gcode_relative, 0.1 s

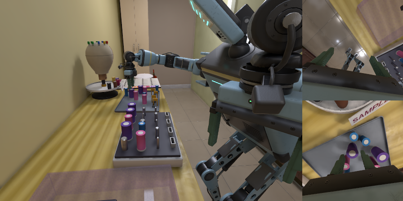R 489 -574 94, 1 -1 -100, -49 -87 0, 48. L 404 331 219, 0 0 -100, 47 -88 0, 110. Base. Camera 619 498 414, -23 -90 -38, -97 26 -2

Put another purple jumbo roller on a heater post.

T1 G91 G1 X0.3 Y0.5 Z-7.2
